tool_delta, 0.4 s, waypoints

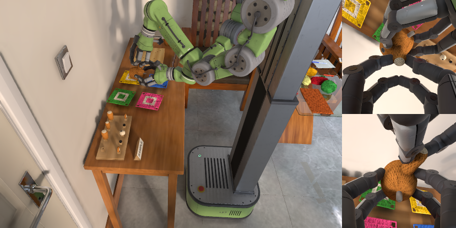R -138 669 964, -92 23 32, 21 -40 89, 38, tips 20 -26 145, 18 28 146, -18 26 146, -18 -27 146. L -148 603 951, -38 93 -2, 44 16 -89, 12, tips 18 14 144, 18 -14 144, -18 -4 142, -18 4 142. Base. Camera 1643, 1 70 72, 100 -2 0

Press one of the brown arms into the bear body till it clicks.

R504502499500501500486t498543475i500441457m500443457r500557457 L500500494500498501488t500458469i500553452m500544457r500457458 B500500500
